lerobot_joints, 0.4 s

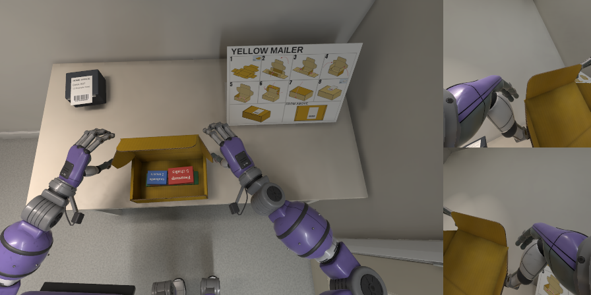R joints 64 65 -43 121 5 -16 80, 567 -145 1016, 57 55 -61, 65 14 74, 70, tips 15 4 124, 21 89 126, 4 89 126, -12 90 121. L joints 49 51 -20 121 43 -24 31, 567 142 1016, 56 -55 -61, -66 15 -74, 70, tips 14 -4 124, 21 -89 125, 4 -89 126, -12 -90 121. Torso joints 388. Base. Camera 316 -150 1721, 32 -3 -95, -6 -100 1
{"right_j1.pos": 63.7, "right_j2.pos": 65.2, "right_j3.pos": -43.4, "right_j4.pos": 121.2, "right_j5.pos": 5.3, "right_j6.pos": -16.0, "right_j7.pos": 79.8, "right_grip.pos": 73, "right_thumb_x.pos": 14.8, "right_thumb_y.pos": 4.1, "right_thumb_z.pos": 124.4, "right_index_x.pos": 21.3, "right_index_y.pos": 89.1, "right_index_z.pos": 125.8, "right_middle_x.pos": 3.6, "right_middle_y.pos": 88.9, "right_middle_z.pos": 125.7, "right_ring_x.pos": -12.3, "right_ring_y.pos": 89.5, "right_ring_z.pos": 121.3, "left_j1.pos": 48.5, "left_j2.pos": 51.3, "left_j3.pos": -20.0, "left_j4.pos": 121.1, "left_j5.pos": 42.9, "left_j6.pos": -23.8, "left_j7.pos": 31.5, "left_grip.pos": 73, "left_thumb_x.pos": 14.4, "left_thumb_y.pos": -4.1, "left_thumb_z.pos": 124.2, "left_index_x.pos": 21.0, "left_index_y.pos": -88.9, "left_index_z.pos": 125.5, "left_middle_x.pos": 4.0, "left_middle_y.pos": -88.9, "left_middle_z.pos": 125.6, "left_ring_x.pos": -12.3, "left_ring_y.pos": -89.7, "left_ring_z.pos": 121.4, "t1.pos": 387.7, "forward.pos": 0.0, "left.pos": 0.0, "turn_left.pos": 0.0}

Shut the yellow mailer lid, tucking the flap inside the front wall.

{"right_j1.pos": 56.9, "right_j2.pos": 58.2, "right_j3.pos": -40.3, "right_j4.pos": 125.8, "right_j5.pos": -4.4, "right_j6.pos": -21.3, "right_j7.pos": 79.3, "right_grip.pos": 73, "right_thumb_x.pos": 15.4, "right_thumb_y.pos": 4.2, "right_thumb_z.pos": 124.5, "right_index_x.pos": 21.3, "right_index_y.pos": 89.2, "right_index_z.pos": 125.8, "right_middle_x.pos": 3.6, "right_middle_y.pos": 89.0, "right_middle_z.pos": 125.8, "right_ring_x.pos": -12.2, "right_ring_y.pos": 89.6, "right_ring_z.pos": 121.2, "left_j1.pos": 40.0, "left_j2.pos": 42.4, "left_j3.pos": -17.8, "left_j4.pos": 126.0, "left_j5.pos": 29.3, "left_j6.pos": -21.8, "left_j7.pos": 30.1, "left_grip.pos": 73, "left_thumb_x.pos": 14.9, "left_thumb_y.pos": -4.2, "left_thumb_z.pos": 124.3, "left_index_x.pos": 21.0, "left_index_y.pos": -89.1, "left_index_z.pos": 125.5, "left_middle_x.pos": 4.0, "left_middle_y.pos": -89.0, "left_middle_z.pos": 125.6, "left_ring_x.pos": -12.2, "left_ring_y.pos": -89.4, "left_ring_z.pos": 121.1, "t1.pos": 387.2, "forward.pos": 0.1, "left.pos": 0.1, "turn_left.pos": 0.0}
